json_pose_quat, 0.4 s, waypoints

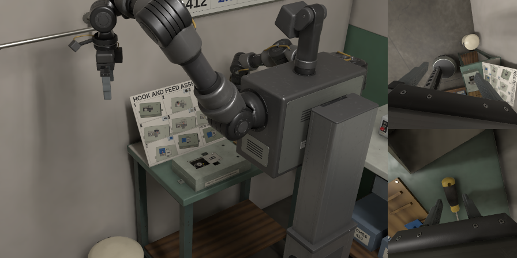R 658 -298 45, 0 0 -100, 97 -26 0, 48. L 344 495 548, 0 0 -100, 86 -51 0, 110. Base. Camera -824 1043 1169, 69 -51 -52, -58 -81 2
{"right": {"position": [0.658, -0.298, 0.045], "rotation": [0.002, -0.794, -0.608, -0.001], "gripper": 0.048}, "left": {"position": [0.344, 0.495, 0.548], "rotation": [0.001, -0.868, -0.497, 0.001], "gripper": 0.110}, "base": [0.000, 0.000, 0.000]}

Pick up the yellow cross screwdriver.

{"right": {"position": [0.657, -0.295, 0.007], "rotation": [0.001, -0.796, -0.605, -0.001]}}
